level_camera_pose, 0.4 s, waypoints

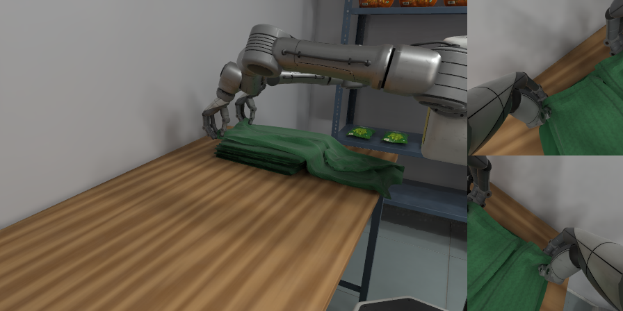R 60 402 1422, 18 98 -11, -83 22 51, 7, tips 18 43 131, 24 66 134, 6 67 134, -11 67 131. L -49 401 1259, 17 98 -10, 84 -19 -51, 1, tips 18 -47 130, 24 -63 134, 6 -65 134, -11 -64 132. Base. Camera 475, 0 36 93, 100 0 0
R515601606518598489417522551007t500500500i500500500m500500500r500500500 L488600565517598490584481449001t500500500i500500500m500500500r500500500 B500500500

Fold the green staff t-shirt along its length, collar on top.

R515601605516598490416519551000t500509497i500492498m500496499r500497500 L488600564516598490584482449002t498503501i500501501m500501500r500503500
